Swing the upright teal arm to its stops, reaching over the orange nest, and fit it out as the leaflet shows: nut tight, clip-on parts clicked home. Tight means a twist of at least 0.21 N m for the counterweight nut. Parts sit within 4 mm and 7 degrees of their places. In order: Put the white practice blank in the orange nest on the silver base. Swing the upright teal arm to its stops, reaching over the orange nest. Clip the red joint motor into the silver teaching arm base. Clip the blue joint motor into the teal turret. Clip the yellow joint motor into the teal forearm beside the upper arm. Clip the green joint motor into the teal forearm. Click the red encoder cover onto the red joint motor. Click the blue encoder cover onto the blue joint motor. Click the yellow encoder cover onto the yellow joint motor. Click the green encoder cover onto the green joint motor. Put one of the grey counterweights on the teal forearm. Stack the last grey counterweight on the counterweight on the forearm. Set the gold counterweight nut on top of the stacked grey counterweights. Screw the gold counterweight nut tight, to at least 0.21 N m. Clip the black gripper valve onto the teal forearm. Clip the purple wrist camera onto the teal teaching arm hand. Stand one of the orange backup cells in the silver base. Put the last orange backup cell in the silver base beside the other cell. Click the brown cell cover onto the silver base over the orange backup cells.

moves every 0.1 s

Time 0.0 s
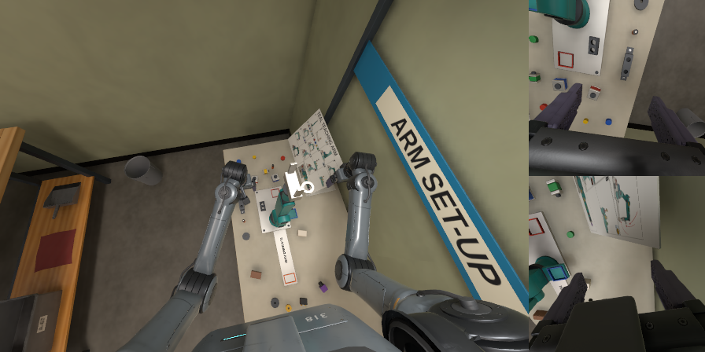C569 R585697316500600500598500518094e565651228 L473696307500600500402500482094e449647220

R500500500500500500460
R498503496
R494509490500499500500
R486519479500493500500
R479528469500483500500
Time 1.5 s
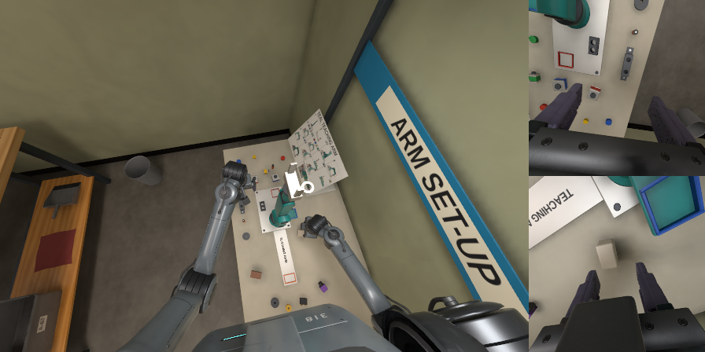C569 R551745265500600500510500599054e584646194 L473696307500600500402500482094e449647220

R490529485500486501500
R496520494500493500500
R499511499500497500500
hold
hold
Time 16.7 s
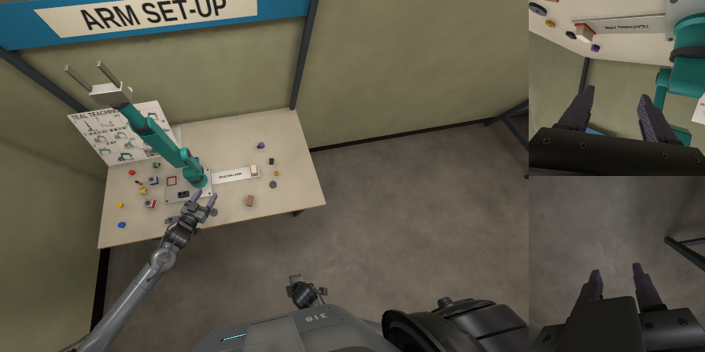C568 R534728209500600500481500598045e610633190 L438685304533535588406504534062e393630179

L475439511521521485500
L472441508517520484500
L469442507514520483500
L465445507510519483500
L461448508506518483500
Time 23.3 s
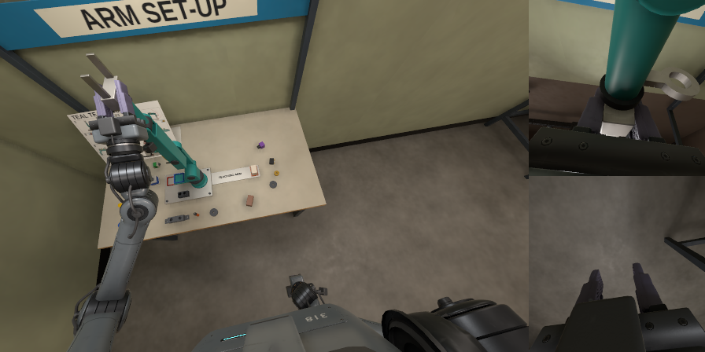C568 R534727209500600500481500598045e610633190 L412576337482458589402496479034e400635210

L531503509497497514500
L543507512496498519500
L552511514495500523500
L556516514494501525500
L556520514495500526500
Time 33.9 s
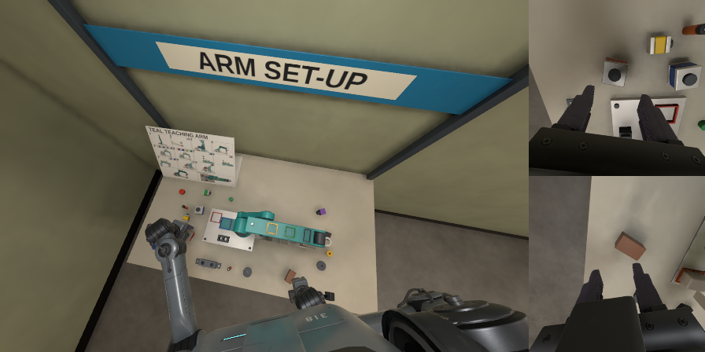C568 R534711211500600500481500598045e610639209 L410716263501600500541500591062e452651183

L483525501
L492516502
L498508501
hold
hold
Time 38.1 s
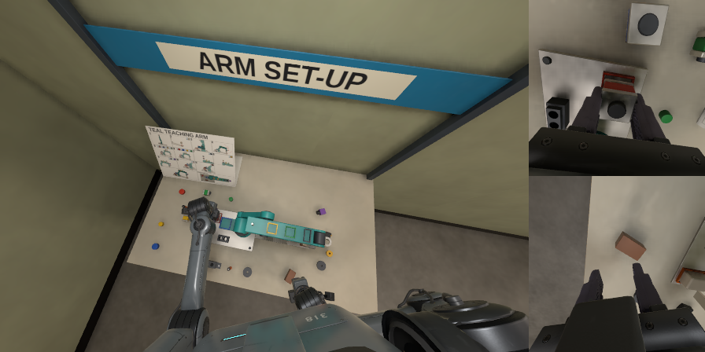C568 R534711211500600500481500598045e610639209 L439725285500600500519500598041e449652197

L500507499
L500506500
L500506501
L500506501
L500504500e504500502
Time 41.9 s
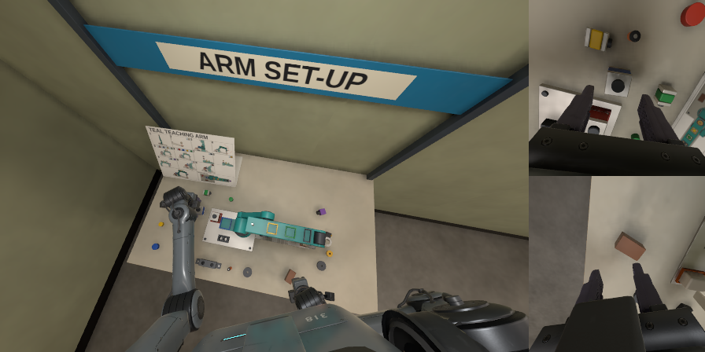C568 R534711211500600500481500598045e610639209 L417719294500600500508500600063e444651209

L497512500
L499505500500500500500
hold
hold
hold
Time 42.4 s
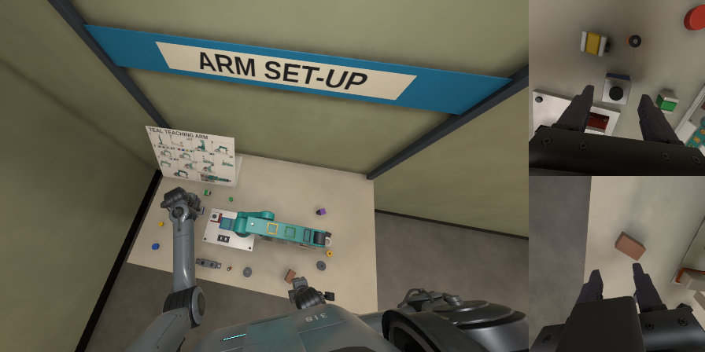C568 R534711211500600500481500598045e610639209 L417722294500600500508500600063e445651210

L500506500
L500513501
L501519500e505499508
L501521500
L501517500
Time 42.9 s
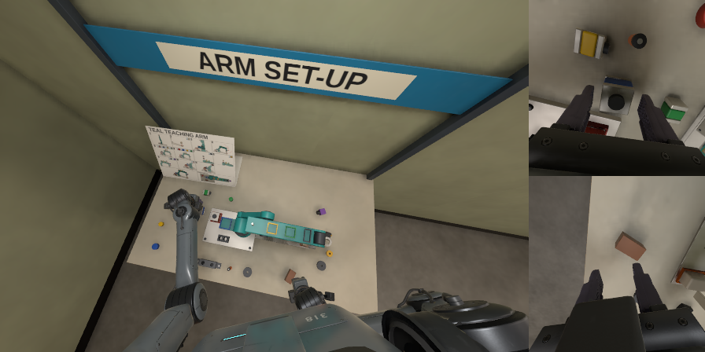C568 R534711211500600500481500598045e610639209 L417730294500600500508500600063e446650213

L499510500
L499504500
L500501500
hold
L500500500500500500466
L500500500
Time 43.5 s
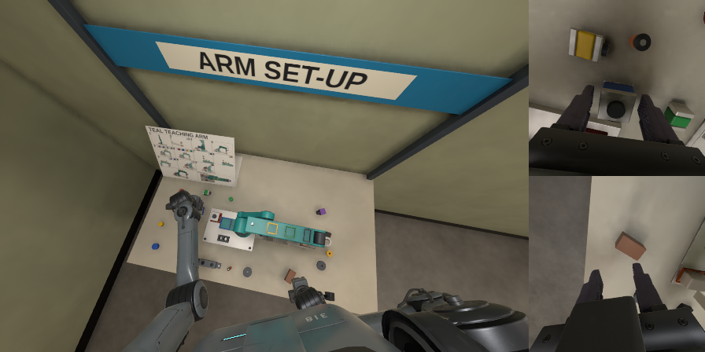C568 R534711211500600500481500598045e610639209 L417732294500600500508500600063e446650213

hold
hold
hold
hold
hold
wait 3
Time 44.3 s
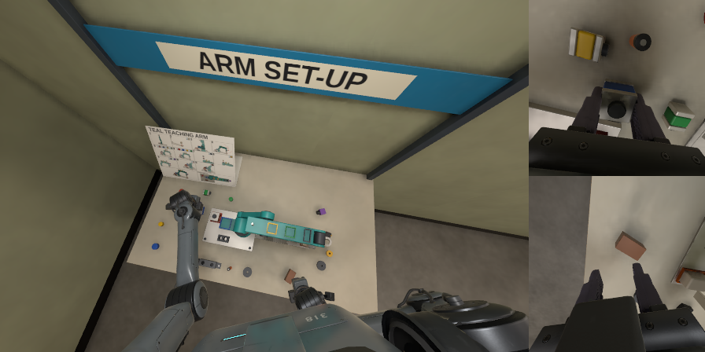C568 R534711211500600500481500598045e610639209 L417732294500600500508500600041e446650213

L500491500
L502480499
L511465495500501500500
L523455490500502500500
L537458483499504500500
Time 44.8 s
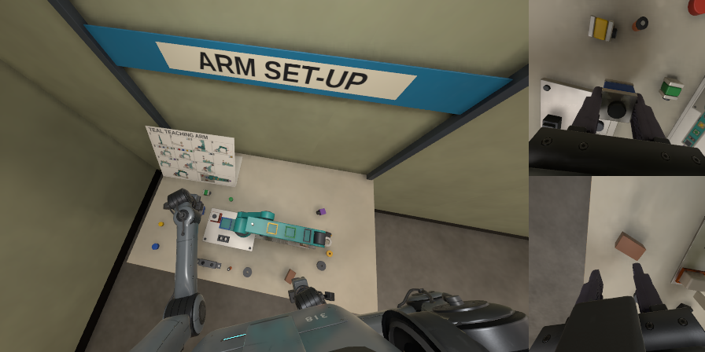C568 R534711211500600500481500598045e610639209 L424716291499600501510499600041e446652205

L547465478499505500500
L552471475500504500500
L553476474500504499500
L548483477499504499500
L539490482499503499500e488498490
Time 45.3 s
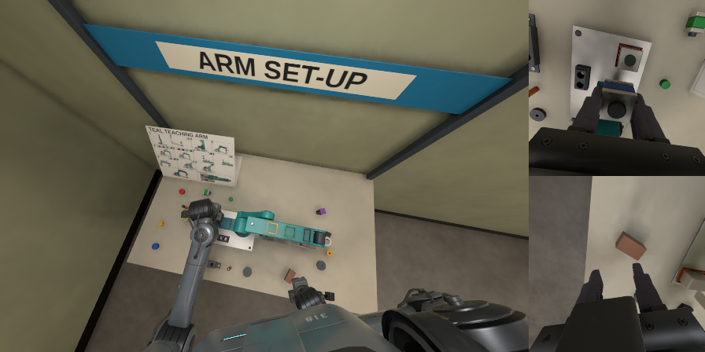C568 R534711211500600500481500598045e610639209 L451703278499600500518500598041e440651190

L524499489
L512506495
L504506498500500500500
hold
hold
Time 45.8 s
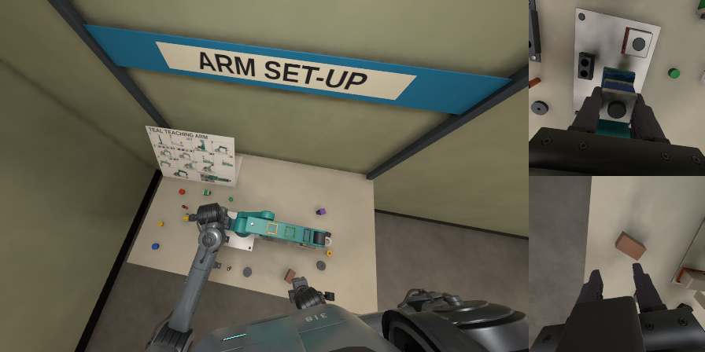C568 R534711211500600500481500598045e610639209 L455705275500600500519500598041e439651188

hold
L500503500
L500507500
L500508500
L500506501
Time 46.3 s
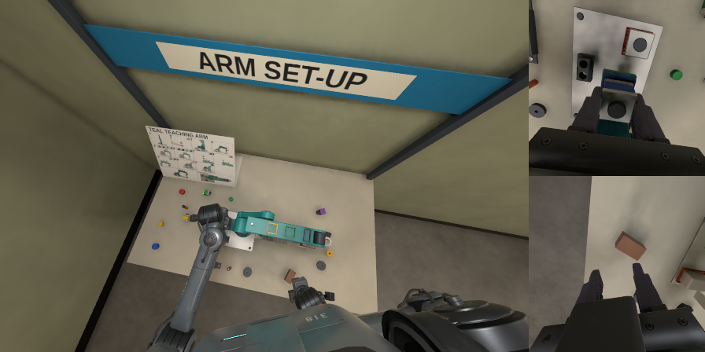C568 R534711211500600500481500598045e610639209 L455708275500600500519500598041e440651188

L500506500
L500506500
L500505500
L500503500
L499504500
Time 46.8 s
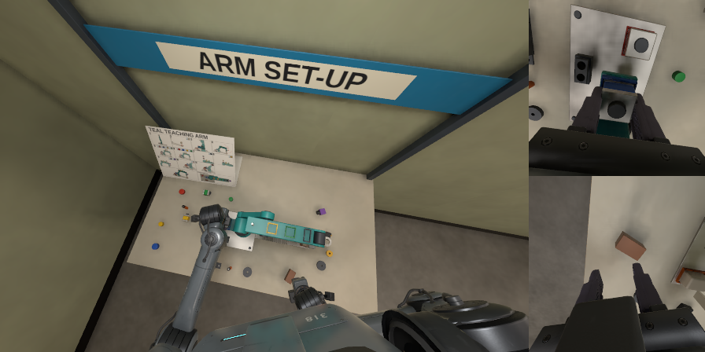C568 R534711211500600500481500598045e610639209 L455710275500600500519500598041e442651188

L499506499
L499508499
L499510499
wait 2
L500506500
L500503500
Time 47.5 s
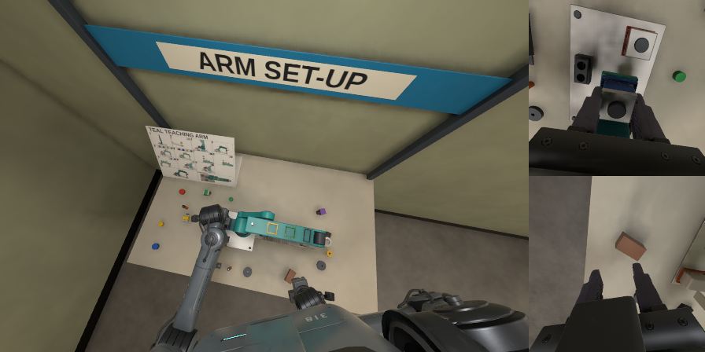C568 R534711211500600500481500598045e610639209 L456711275500600500519500598041e442651188

L500501500
L500500500
L500499500
L500498500
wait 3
L500498500500500500513
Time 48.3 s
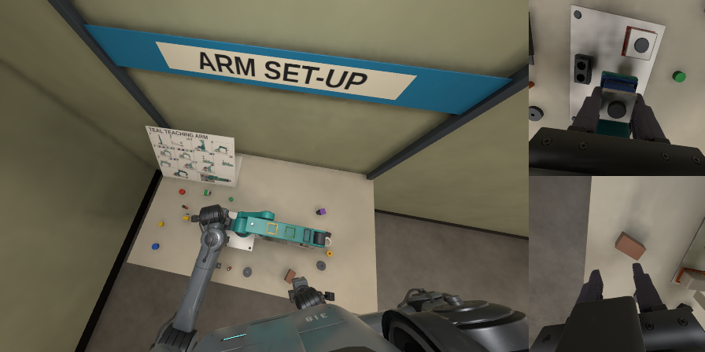C568 R534711211500600500481500598045e610639209 L455711275500600500519500598041e442651187

hold
hold
L500499500
hold
hold
L500496500
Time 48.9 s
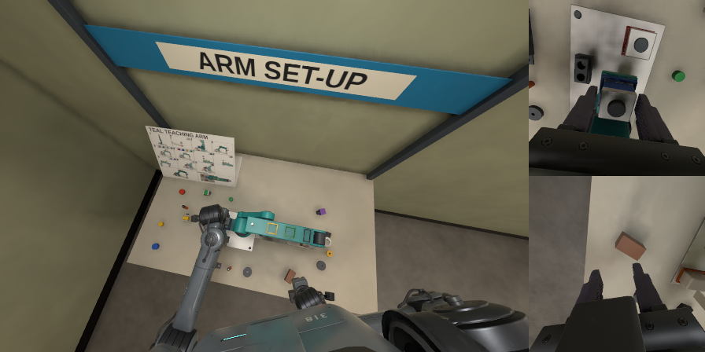C568 R534711211500600500481500598045e610639209 L456710275500600500519500598054e442651188

L500488500
L494479501500497500495
L485472503500491500500
L473478506500482500500
L461496508500473500500
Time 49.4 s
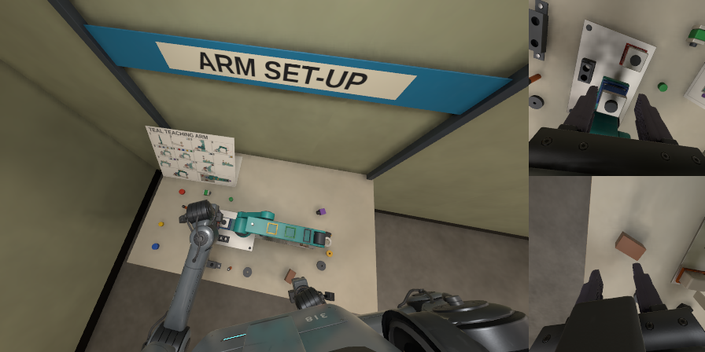C568 R534711211500600500481500598045e611639209 L447700277500600500499500600049e437651189

L457510509500468500500
L459515508500466500500
L461516508500466501500
L462516508500466501500
L462516507500467500500
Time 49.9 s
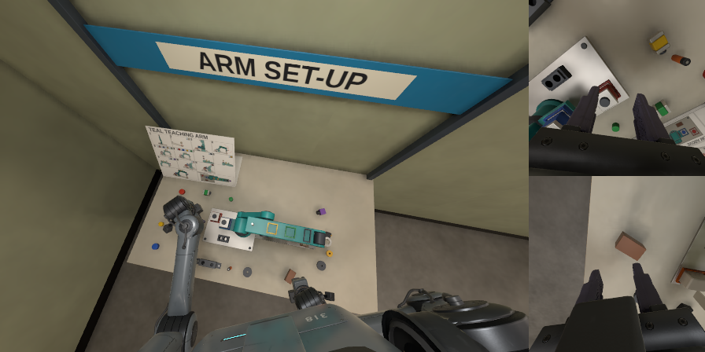C568 R534711211500600500481500598045e610639209 L427707281500600500444500583049e441652195

L463517507500467500500
L463520507500466501500
L462522508500467501500e507498533
L464524507500470501500e509496536
L470525507500474501500
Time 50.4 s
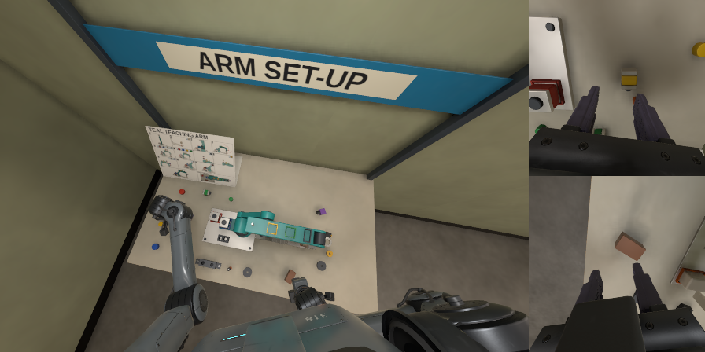C568 R534711211500600500481500598045e610639210 L404720286500600500404500529049e446651211

L480524503500482501500
L491518501500490501500
L498511500
L500504501500499500500
hold
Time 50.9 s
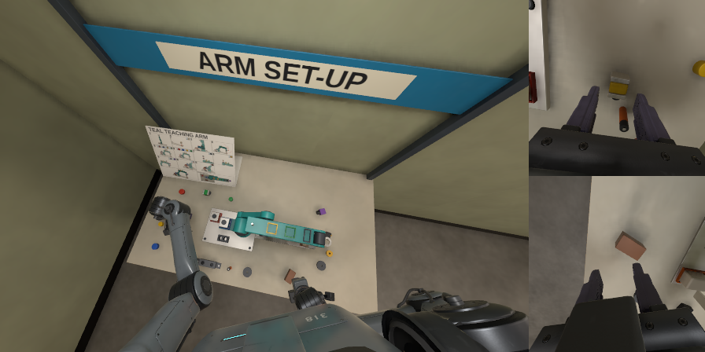C568 R534711211500600500481500598045e610639210 L401727286500600500401500515049e449649219

hold
hold
L500505499
L499511500
L500516500
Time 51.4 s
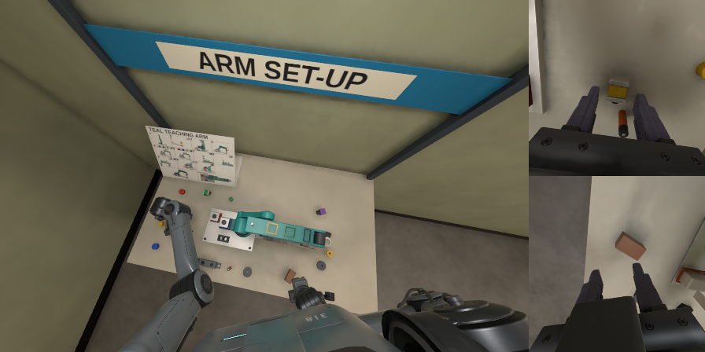C568 R534711211500600500481500598045e610639210 L400730286500600500401500515049e449649220

L500518501
L500514500
L500508500
L500504500
hold
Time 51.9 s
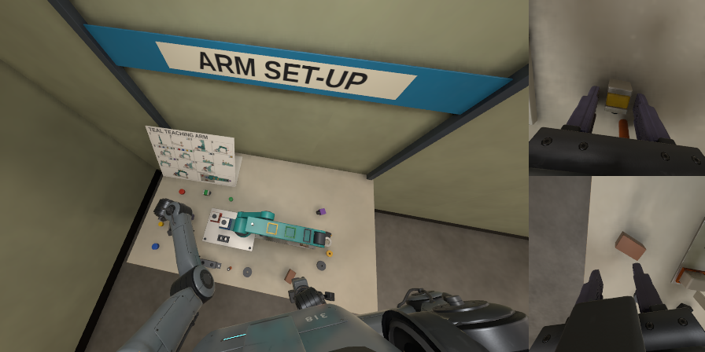C568 R534711211500600500481500598045e610639210 L401736286500600500401500515049e450648223

hold
L500500500500500500466
hold
hold
hold
hold
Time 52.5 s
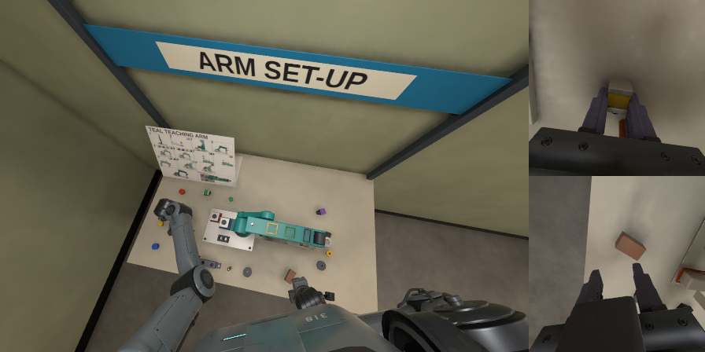C568 R534711211500600500481500598045e610639210 L401736286500600500401500515027e450648223

hold
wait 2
L498491500500500501500
L494480498499499502500
L488466490499499505500
L486457481501499509500
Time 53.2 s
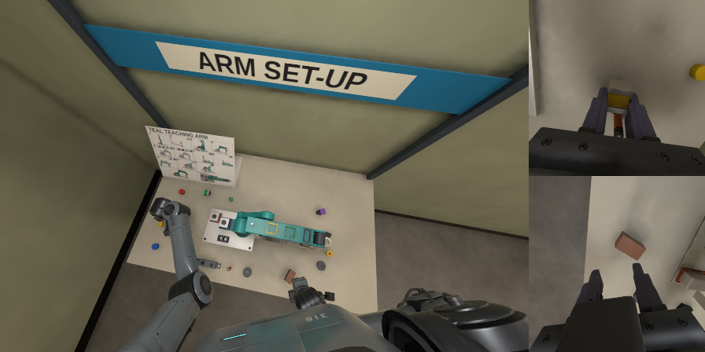C568 R534711211500600500481500598045e610639210 L398727285496600499401496515027e448649217

L491458466503500515500e487509444
L501464456504502518500
L520471457508507518500
L536475466512511517500
L549478479516514515500
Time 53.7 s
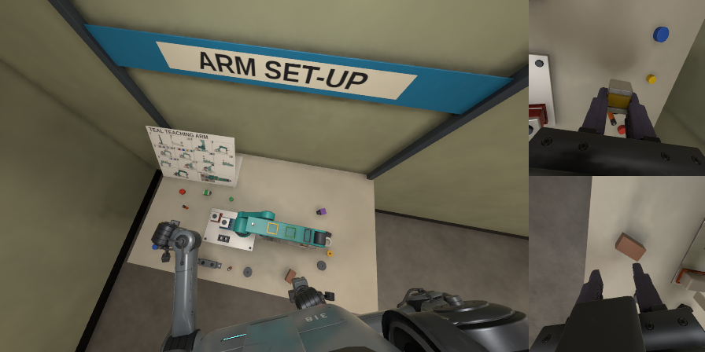C568 R534711211500600500481500598045e610639210 L404708265466593515409464520027e450650180

L555478492520516513500e538472427
L558476502524516509500
L560474507526516505500
L562473506526515501500
L563471501524513497500
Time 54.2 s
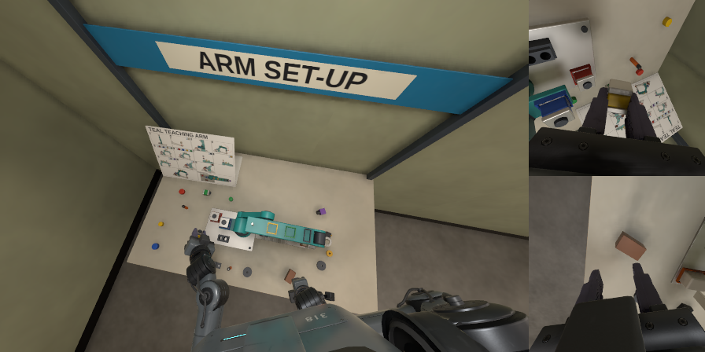C568 R534711211500600500481500598045e610639210 L435694265465571560422442523027e461634147

L561469495523512494500
L558467491522511492500
L556464486520510490500
L554462483519508488500
L552460483519507485500e466483485
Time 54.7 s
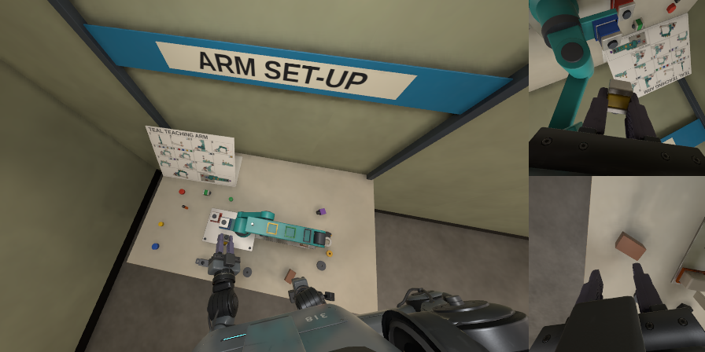C568 R534711211500600500481500598045e610639210 L467675258488546588417447516027e454618129

L551458484519506483500e449498497
L549457488519506480500e452509509
L550458495518506478500e474513512
L550465512516506477500
L548475528513506477500
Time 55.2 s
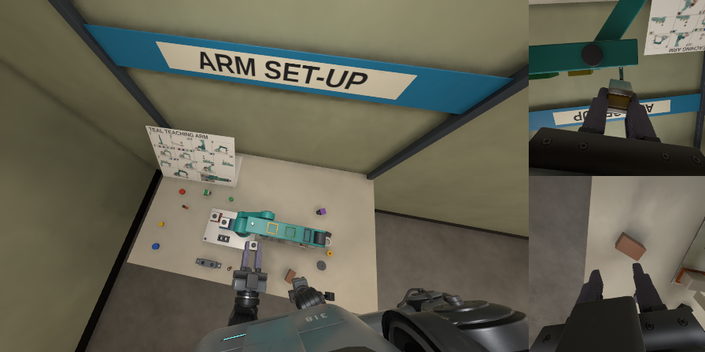C568 R534711211500600500481500598045e610639210 L494654255510514598403478513027e438622132

L540486535510506481500
L530496531507506486500
L518505519503504492500
L507510509501502497500
L501508503
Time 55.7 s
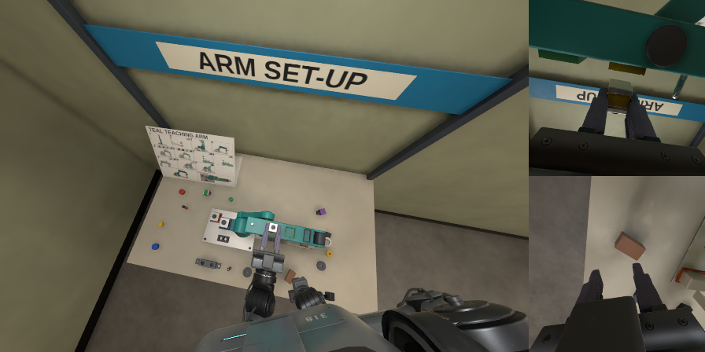C568 R534711211500600500481500598045e610639210 L509652267519500598402499519027e446633143

L499503501500500500500
hold
hold
L500504500
L499508500501500499500
